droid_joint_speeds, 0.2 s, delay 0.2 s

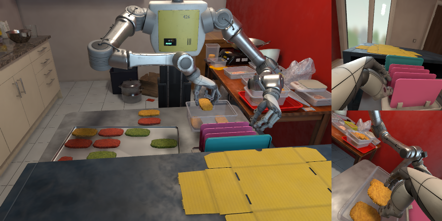R joints 69 35 -80 121 65 -48 11, 463 99 122, -1 2 -100, -3 100 2, 56, tips 12 14 134, 25 85 135, 7 86 135, -11 45 62. L joints 14 47 -24 112 35 -36 68, 665 254 117, 28 -68 -68, -96 -21 -19, 15, tips 16 -35 134, 26 -66 135, 6 -66 136, -11 -43 71. Torso joints 842. Base. Camera 1420 -132 614, -87 4 -48, 5 100 -1

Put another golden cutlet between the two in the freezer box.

[-0.08, -0.22, -0.09, -0.17, -0.22, -0.01, 0.06, 0.60, -0.005, 0.000, -0.005, 0.000, 0.000, 0.000, 0.000, 0.000, 0.000, 0.000, 0.000, 0.000, -0.01, -0.22, -0.06, -0.08, -0.21, -0.01, -0.01, 0.86, 0.000, 0.000, 0.000, 0.000, 0.000, 0.000, 0.000, 0.000, 0.000, 0.000, 0.000, 0.000, 0.000, 0.000, 0.000, 0.00]
